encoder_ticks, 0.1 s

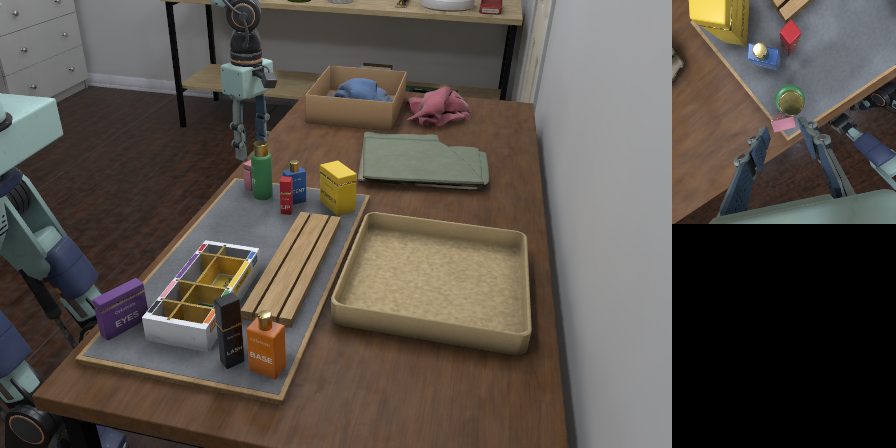R joints -52 43 -23 98 23 44 41, 456 292 891, 0 0 -100, -41 -91 0, 52. Torso joints 383. Camera 866 -873 1420, -16 85 -51, 98 20 2
1460,2534,1781,3164,2311,2550,2517,52,383

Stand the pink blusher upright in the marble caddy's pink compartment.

1463,2540,1784,3165,2314,2542,2515,52,383
